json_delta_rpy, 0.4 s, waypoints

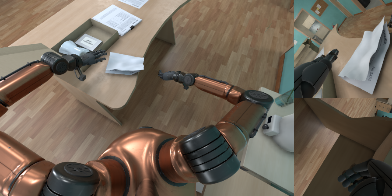R 538 -275 663, 84 -12 -53, 7 99 -12, 40, tips 13 13 104, 17 65 105, 3 66 105, -10 66 102. L 555 115 833, 15 -15 -98, -65 73 -21, 25, tips 47 -87 63, 23 -120 81, 4 -128 85, -15 -122 82. Camera 41 -16 1402, 43 -12 -90, -26 -97 0

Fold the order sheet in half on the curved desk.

{"right": {"position": {"x": 19.2, "y": -0.7, "z": 27.7}, "rotation": {"roll": -40.2, "pitch": -18.8, "yaw": 31.6}, "thumb": {"thumb_x": 0.0, "thumb_y": 0.1, "thumb_z": 0.8}, "middle": {"middle_x": 0.0, "middle_y": -0.2, "middle_z": 0.0}}, "left": {"position": {"x": 0.0, "y": 0.0, "z": 0.1}, "thumb": {"thumb_x": -0.3, "thumb_y": 0.1, "thumb_z": 0.5}, "index": {"index_x": 0.0, "index_y": 0.1, "index_z": 0.2}, "middle": {"middle_x": 0.0, "middle_y": -0.4, "middle_z": -0.6}, "ring": {"ring_x": 0.0, "ring_y": 0.0, "ring_z": 0.1}}}
